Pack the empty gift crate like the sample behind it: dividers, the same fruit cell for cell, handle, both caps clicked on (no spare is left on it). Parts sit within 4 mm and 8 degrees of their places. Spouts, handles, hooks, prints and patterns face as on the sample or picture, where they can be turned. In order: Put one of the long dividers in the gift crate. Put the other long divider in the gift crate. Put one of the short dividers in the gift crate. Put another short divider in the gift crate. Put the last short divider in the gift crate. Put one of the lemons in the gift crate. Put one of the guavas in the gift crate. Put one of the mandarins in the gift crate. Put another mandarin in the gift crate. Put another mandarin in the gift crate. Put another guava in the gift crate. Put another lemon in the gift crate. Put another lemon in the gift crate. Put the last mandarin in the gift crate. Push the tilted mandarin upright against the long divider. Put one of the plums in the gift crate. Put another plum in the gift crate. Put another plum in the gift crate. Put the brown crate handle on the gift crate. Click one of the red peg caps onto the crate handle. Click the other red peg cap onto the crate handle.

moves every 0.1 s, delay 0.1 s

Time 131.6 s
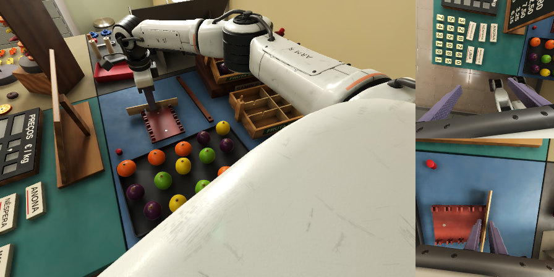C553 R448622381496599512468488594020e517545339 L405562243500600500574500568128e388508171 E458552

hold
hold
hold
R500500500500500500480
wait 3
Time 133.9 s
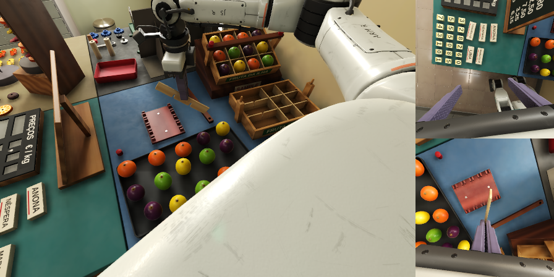C553 R484603372503600508517492598003e557535346 L405563243500600500574500568128e388508171 E458552

R540488496498517499500
R539488498498517500500
R539488500498517500500
R539488502498517499500
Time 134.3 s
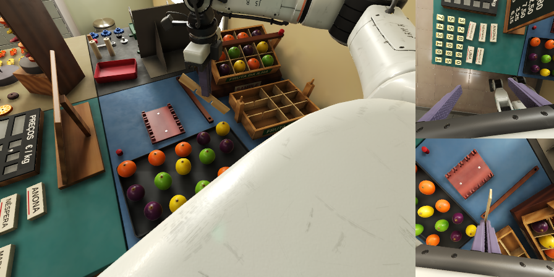C553 R502598371504600505543494590003e572534342 L405563243500600500574500568128e388508171 E458552

R538488504498518500500
R538488505498517500500
R539489506498517500500
R539490508498517500500
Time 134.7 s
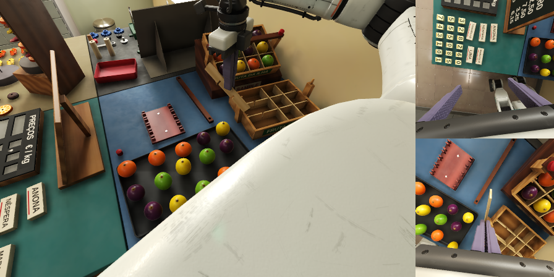C553 R519592373505600500565497576003e584533337 L405563243500600500574500568128e388508171 E458552

R538494509499517500500
R537501508499517500500
R535511507498517500500
R529523506499517500500
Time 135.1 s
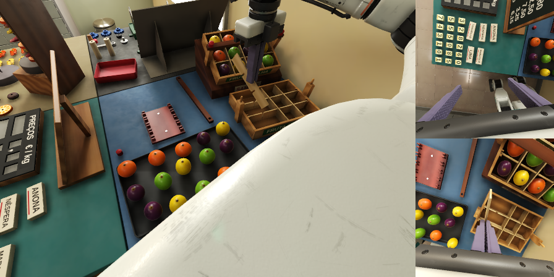C553 R536591377503600497583499556003e593534332 L405563243500600500574500568128e388508171 E458552

R520532505499515500500
R511537503499512501500
R506533502500508501500
R502522500
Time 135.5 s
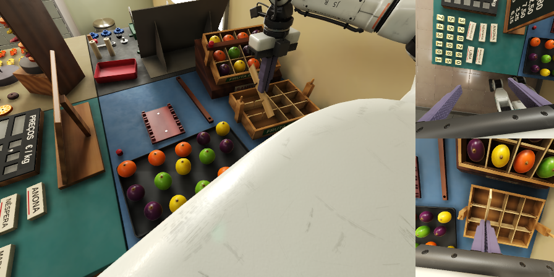C553 R544606378502600494593500537003e596536329 L405563243500600500574500568128e388508171 E458552

R500511500
R500505500
R500501500
hold
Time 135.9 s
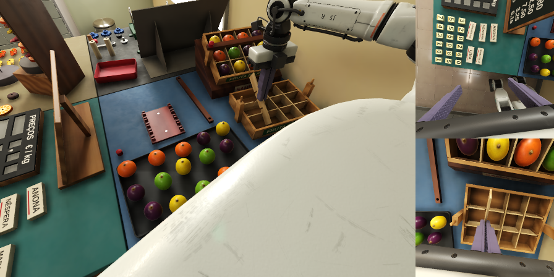C553 R544611379502600495593501536003e596537329 L405563243500600500574500568128e388508171 E458552

hold
hold
R500495500
R500489500
R500483499
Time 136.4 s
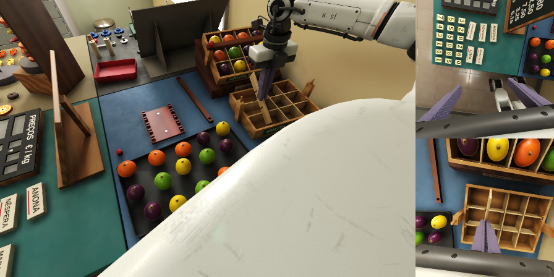C553 R544608379501600495593501536003e596536329 L405563243500600500574500568128e388508171 E458552

R501479498
R502481494
R504486489
R505494484
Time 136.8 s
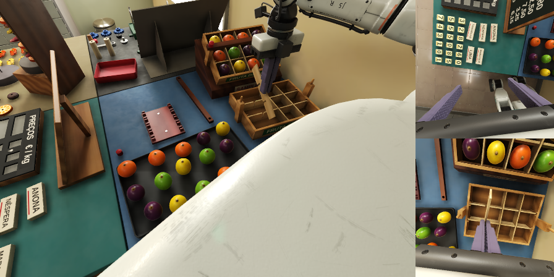C553 R545600376502600495593500536003e599536327 L405563243500600500574500568128e388508171 E458552

R505502482
R504506488
R502508497
R499509503
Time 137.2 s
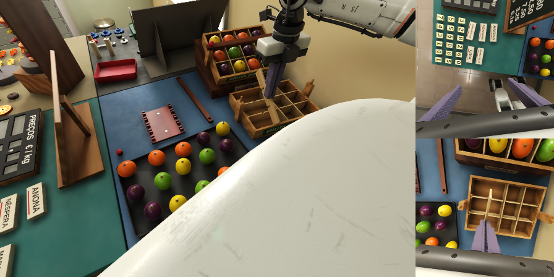C553 R547602371501600495593501536003e602536324 L405563243500600500574500568128e388508171 E458552

R497510507
R497513509
R497514509
R497515509
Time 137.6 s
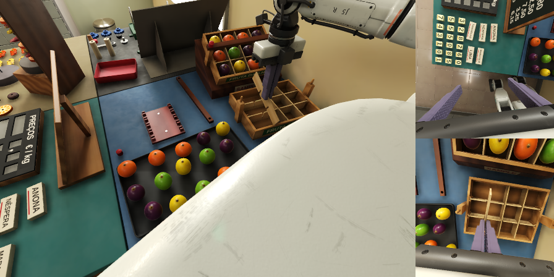C553 R546605374502600493593501536003e599536327 L405563243500600500574500568128e388508171 E458552

R497516508
R498515507
R498514506
R499513505
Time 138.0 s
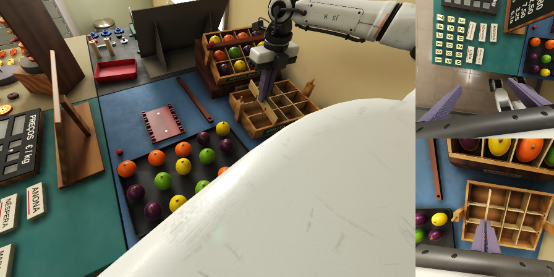C553 R545611377502600493593501536003e597537329 L405563243500600500574500568128e388508171 E458552

R499511504
hold
hold
hold
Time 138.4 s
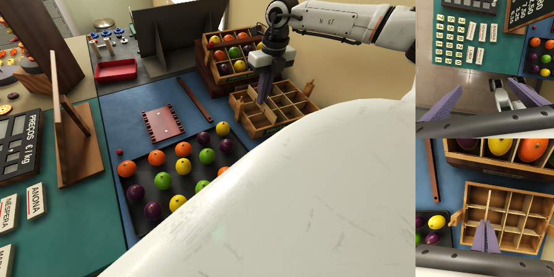C553 R545613377502600493593501536003e596537329 L405563243500600500574500568128e388508171 E458552

R500502502501501500500
R500500503499501499500
R499498503498500499500
R498498503499500499500
R498500504
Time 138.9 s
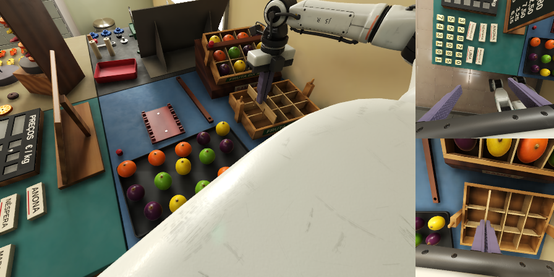C553 R544613378503600491594500535003e594537331 L405563243500600500574500568128e388508171 E458552

R499503503501500500500
R500505501502500501500
R500505500503500501500
R500506500
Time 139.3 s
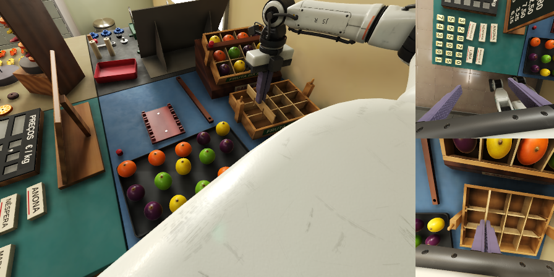C553 R544614379503600494594500535003e595538330 L405563243500600500574500568128e388508171 E458552

R500506500501500500500
R500506500501500501500
R500505500502500501500
R500505500
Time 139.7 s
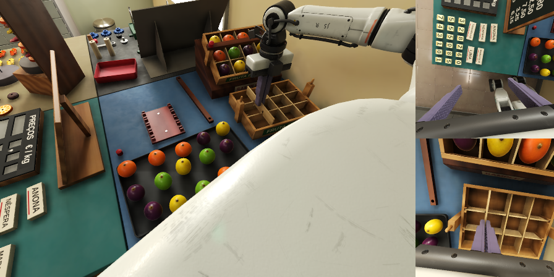C553 R544617379502600496594500535003e596538329 L405563243500600500574500568128e388508171 E458552

R500506500
R500506500
R500506500
R500506500
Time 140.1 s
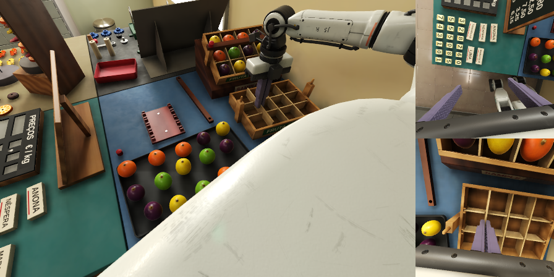C553 R544619379502600497594500535003e596538330 L405563243500600500574500568128e388508171 E458552

R500506500
R500505500
R501504500
R500504500
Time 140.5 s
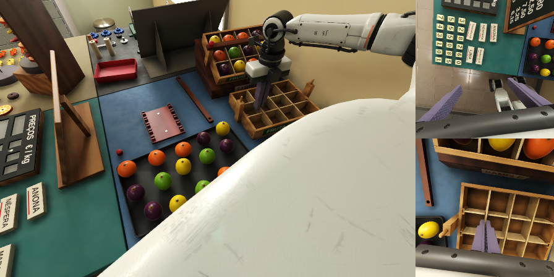C553 R544622379502600497594500535003e595538330 L405563243500600500574500568128e388508171 E458552

hold
hold
R500500500500500500540
R500500500500500500540
R500500500500500500540
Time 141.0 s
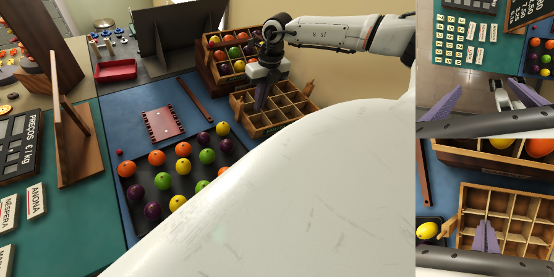C553 R544622379502600496594499535003e595539330 L405563243500600500574500568128e388508171 E458552

R500500500500500500540
R500500500500500500540
R500500500500500500534
hold
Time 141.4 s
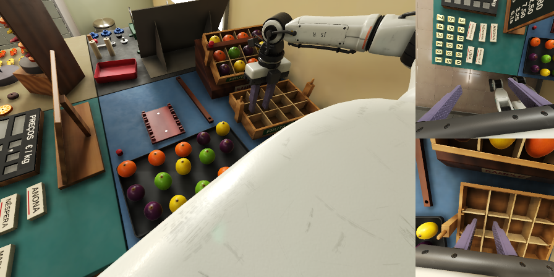C553 R544622379502600496594499535043e595539330 L405563243500600500574500568128e388508171 E458552

hold
hold
R500496500
R500491500
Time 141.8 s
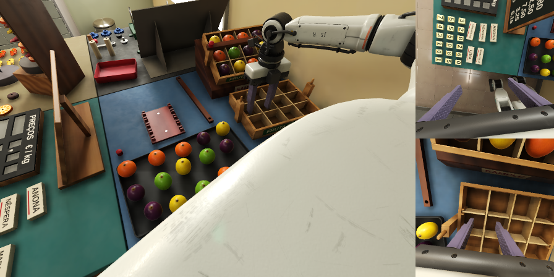C553 R544622379502600496594499535060e595539330 L405563243500600500574500568128e388508171 E458552

R500482495500499500500
R500473487500497500500
R499473475501493501500
R498481461501489501500
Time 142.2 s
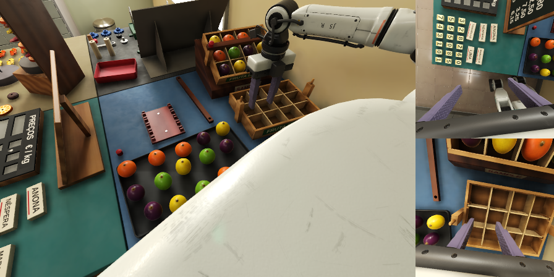C553 R544612373501600497591500540060e600537326 L405563243500600500574500568128e388508171 E458552

R494488453500487500500
R489492452500487500500
R477495462500487501500
R463495476500486501500
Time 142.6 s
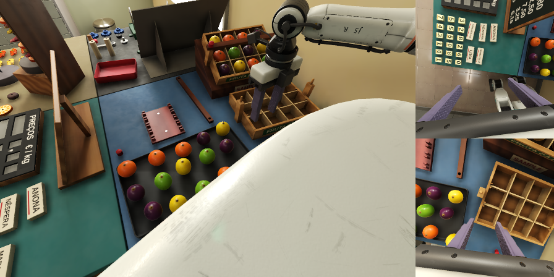C553 R538607354501600500582499558060e605535321 L405563243500600500574500568128e388508171 E458552

R454496492499486501500
R451498505499487501500
R454504510500488501500e463504529
R462513510501490501500e467503522
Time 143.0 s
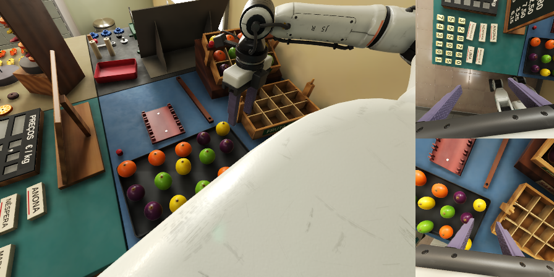C553 R518607353500600499568500573060e590538334 L405563243500600500574500568128e388508171 E458552

R475516507501494501500
R490515503500497501500
R498510501
R500505500
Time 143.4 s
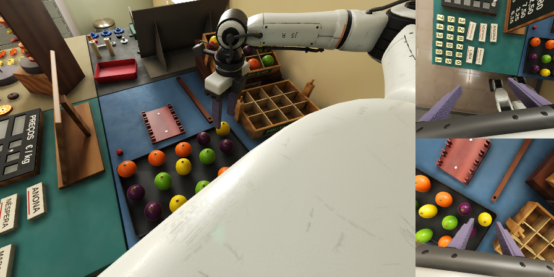C553 R511613355500600500563501577060e584539337 L405563243500600500574500568128e388508171 E458552

R500501500
hold
R500500500500500500497
R500502500500500500496
R500507500
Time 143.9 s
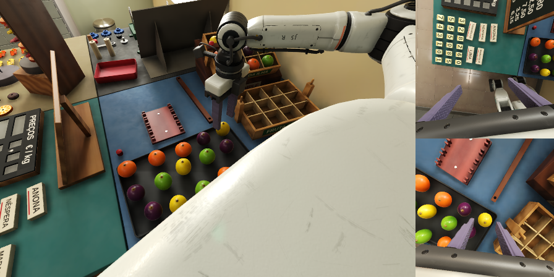C553 R511614355499600500563501577060e584540337 L405563243500600500574500568128e388508171 E458552

R500513501
R500519501501500499497
R500518500
R500513500500500500497
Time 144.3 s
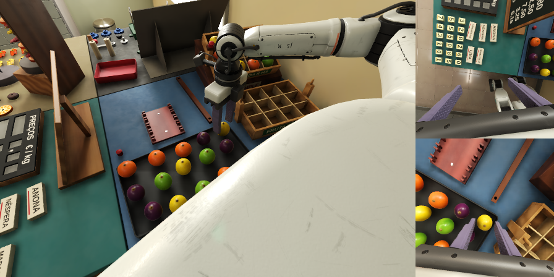C553 R511621355501600500563499577053e583541337 L405563243500600500574500568128e388508171 E458552

R500507500
R501503500500500500497
hold
R500500500500500500497
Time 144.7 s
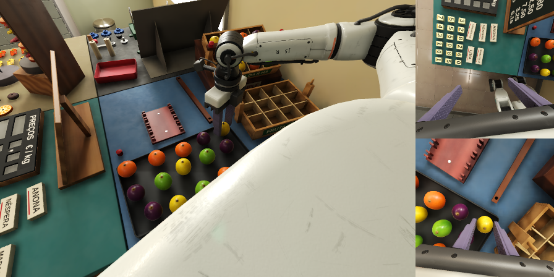C553 R511623355500600500563500577046e583542338 L405563243500600500574500568128e388508171 E458552

hold
R500497500
R500491500
R502484500
R506477499500498500500
